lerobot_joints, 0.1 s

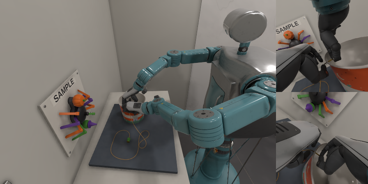R joints 97 -4 -96 55 64 -65 68, 628 63 148, -3 9 -100, 100 -1 -3, 0, tips 18 38 106, 19 52 108, 7 44 67. L joints 97 37 -112 102 7 -47 120, 630 105 147, 45 -34 -82, -89 -7 -46, 4, tips 18 -33 107, 18 -61 108, 7 -43 75. Torso joints 325. Base. Camera 461 717 686, 14 -83 -54, -99 -12 -7
{"right_j1.pos": 96.9, "right_j2.pos": -4.0, "right_j3.pos": -95.8, "right_j4.pos": 54.5, "right_j5.pos": 63.8, "right_j6.pos": -64.8, "right_j7.pos": 68.5, "right_grip.pos": 0, "right_thumb_x.pos": 17.7, "right_thumb_y.pos": 38.4, "right_thumb_z.pos": 106.0, "right_index_x.pos": 19.1, "right_index_y.pos": 51.7, "right_index_z.pos": 107.8, "right_middle_x.pos": 6.8, "right_middle_y.pos": 44.3, "right_middle_z.pos": 67.2, "left_j1.pos": 97.3, "left_j2.pos": 37.0, "left_j3.pos": -112.2, "left_j4.pos": 101.7, "left_j5.pos": 7.3, "left_j6.pos": -47.0, "left_j7.pos": 119.9, "left_grip.pos": 4, "left_thumb_x.pos": 18.1, "left_thumb_y.pos": -33.4, "left_thumb_z.pos": 106.8, "left_index_x.pos": 18.4, "left_index_y.pos": -61.1, "left_index_z.pos": 108.0, "left_middle_x.pos": 6.6, "left_middle_y.pos": -43.2, "left_middle_z.pos": 74.6, "t1.pos": 325.3, "forward.pos": 0.0, "left.pos": 0.0, "turn_left.pos": 0.0}

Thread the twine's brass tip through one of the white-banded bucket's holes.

{"right_j1.pos": 96.7, "right_j2.pos": 1.7, "right_j3.pos": -93.6, "right_j4.pos": 61.3, "right_j5.pos": 61.4, "right_j6.pos": -66.4, "right_j7.pos": 68.8, "right_grip.pos": 0, "right_thumb_x.pos": 18.3, "right_thumb_y.pos": 40.9, "right_thumb_z.pos": 104.8, "right_index_x.pos": 19.2, "right_index_y.pos": 49.5, "right_index_z.pos": 106.5, "right_middle_x.pos": 6.7, "right_middle_y.pos": 44.4, "right_middle_z.pos": 67.4, "left_j1.pos": 101.9, "left_j2.pos": 39.2, "left_j3.pos": -114.0, "left_j4.pos": 102.4, "left_j5.pos": 14.6, "left_j6.pos": -43.6, "left_j7.pos": 115.8, "left_grip.pos": 4, "left_thumb_x.pos": 18.1, "left_thumb_y.pos": -33.3, "left_thumb_z.pos": 106.8, "left_index_x.pos": 18.5, "left_index_y.pos": -60.8, "left_index_z.pos": 107.7, "left_middle_x.pos": 6.6, "left_middle_y.pos": -43.2, "left_middle_z.pos": 74.8, "t1.pos": 324.4, "forward.pos": 0.0, "left.pos": 0.0, "turn_left.pos": 0.0}
